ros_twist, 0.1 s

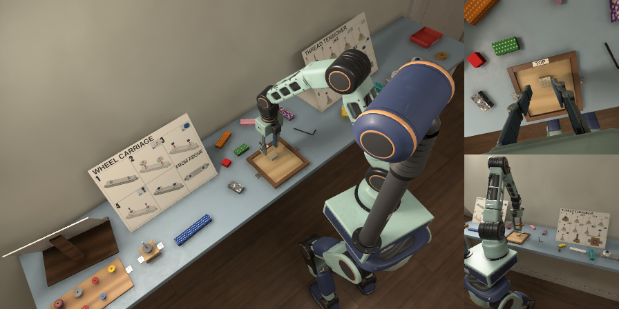R 445 184 83, 0 0 -100, 20 -98 0, 50. Base. Camera -335 613 1217, 58 -19 -79, -44 -89 -10

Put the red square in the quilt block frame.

twist: {linear: {x: 0.079, y: 0.206, z: 0.029}, angular: {x: 0.05, y: 0.01, z: 0.41}}
gripper: {position: 0.050}
cmd_vel: {linear: {x: 0.000, y: 0.000}, angular: {z: 0.00}}
